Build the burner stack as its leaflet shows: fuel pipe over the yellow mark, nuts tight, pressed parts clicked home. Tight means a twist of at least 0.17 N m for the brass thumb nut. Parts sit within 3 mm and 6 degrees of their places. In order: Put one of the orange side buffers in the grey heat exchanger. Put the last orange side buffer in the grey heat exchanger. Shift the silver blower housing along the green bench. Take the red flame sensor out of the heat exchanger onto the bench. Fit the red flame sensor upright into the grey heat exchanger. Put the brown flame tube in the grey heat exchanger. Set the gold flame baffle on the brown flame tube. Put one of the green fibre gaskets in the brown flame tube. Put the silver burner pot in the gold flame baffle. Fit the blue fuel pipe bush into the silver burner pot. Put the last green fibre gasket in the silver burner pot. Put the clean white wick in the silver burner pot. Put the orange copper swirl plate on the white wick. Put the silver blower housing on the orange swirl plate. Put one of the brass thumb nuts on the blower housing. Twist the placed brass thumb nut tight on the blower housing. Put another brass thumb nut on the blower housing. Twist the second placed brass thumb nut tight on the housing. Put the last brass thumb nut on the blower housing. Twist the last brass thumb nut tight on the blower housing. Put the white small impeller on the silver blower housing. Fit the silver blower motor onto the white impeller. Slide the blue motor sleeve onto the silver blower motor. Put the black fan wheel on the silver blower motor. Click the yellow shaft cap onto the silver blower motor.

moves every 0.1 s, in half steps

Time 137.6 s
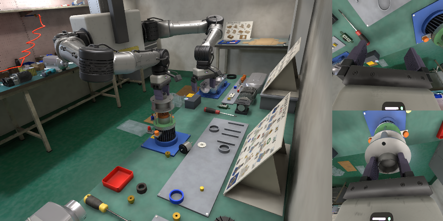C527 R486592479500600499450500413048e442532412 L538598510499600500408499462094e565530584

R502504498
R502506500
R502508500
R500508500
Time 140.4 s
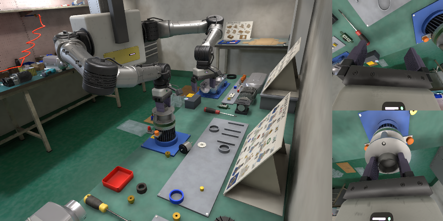C527 R486608479500600499450499413048e442542413 L538598510499600500408499462094e565530584

R500508500
R500508498
R500508498
R500510500
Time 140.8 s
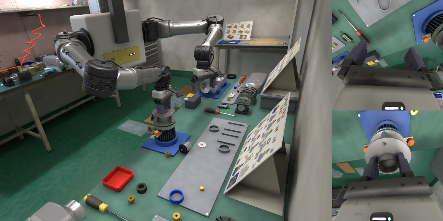C527 R486610479500600499450500413048e442543413 L538598510499600500408499462094e565530584

R502508500
R502506500
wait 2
R500500500500500500510
R500500500500500500506
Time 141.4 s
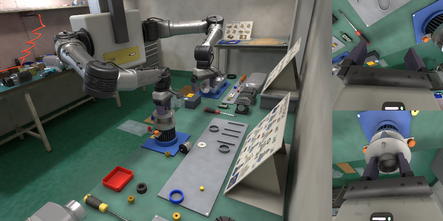C527 R486611479500600500450500413048e442544413 L538598510499600500408499462094e565530584

hold
hold
hold
hold
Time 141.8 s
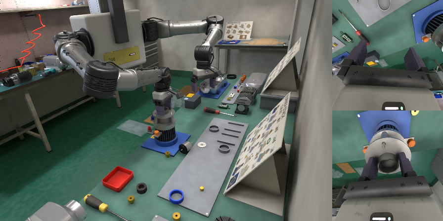C527 R486611479500600500450500413054e442544413 L538598510499600500408499462094e565530584

R500498500
R500478500
R496456496e496466490
R475442473e469454471
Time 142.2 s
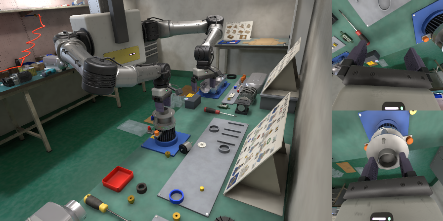C527 R485605478500600500451500413054e442541413 L538598510499600500408499462094e565530584

R452446448e436454452
R429466427e406464441
R419486415500500500485
R417504411
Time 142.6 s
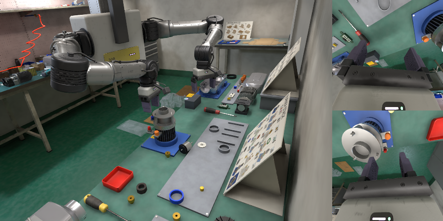C527 R471599463501600500450500413054e424534402 L538598510499600500408499462094e565530584

R417516411
R421530419500500502500
R427538427
R442540438e410508491
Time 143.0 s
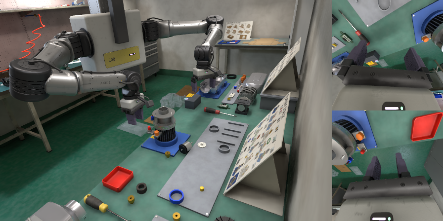C527 R455605446500600500450500413039e398535396 L538598510499600500408499462094e565530584

R454536452e432504497
R469528465
R479520479
R490510488
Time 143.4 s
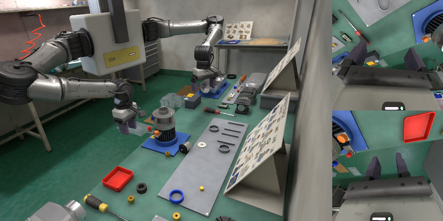C527 R449611440500600500450500413039e387536395 L538598510499600500408499462094e565530584

hold
hold
hold
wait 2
B501497506
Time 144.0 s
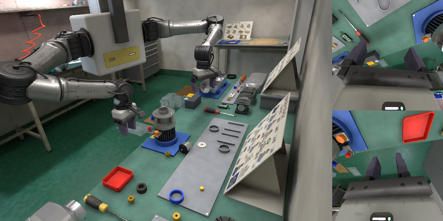C527 R449611440500600500450500413039e386536395 L538598510499600500408499462094e565530584

B502492516
B504486529
B505481541
B506475552
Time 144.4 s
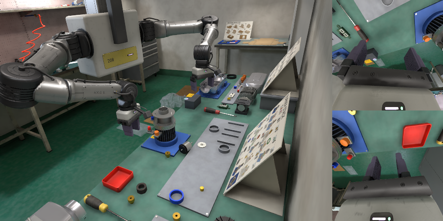C527 R455611437500600500459500409039e394536389 L537598515500600500411499454094e559530590

B506470561
B505465568
B504462574
B503459579
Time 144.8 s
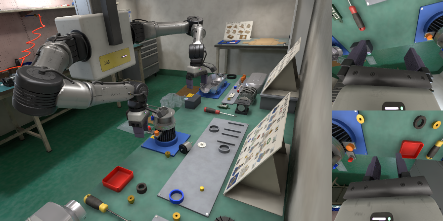C527 R465611433500600500478500403039e415536374 L530598526500600500422499437094e538530603

B500457582
B497457583
B495458581
B493460578
